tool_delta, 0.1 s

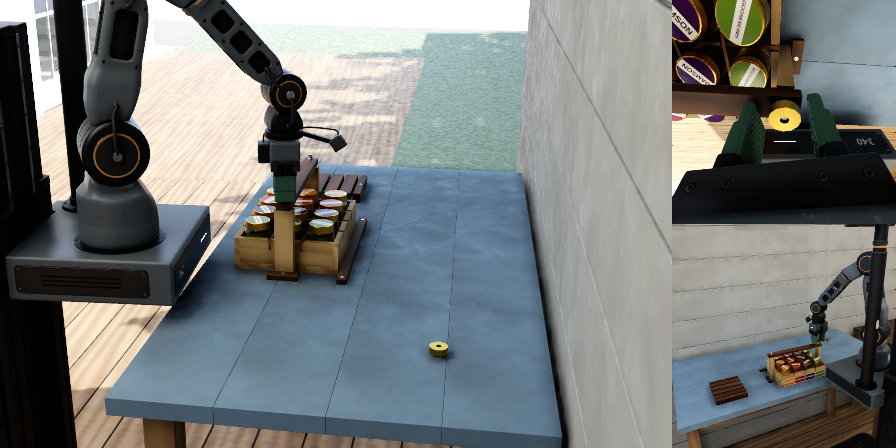R -91 523 1611, 0 100 0, 10 0 -99, 44. Base. Camera 1492, 0 34 94, 100 -1 0

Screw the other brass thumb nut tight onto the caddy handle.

R510516478500500491500 B500500500
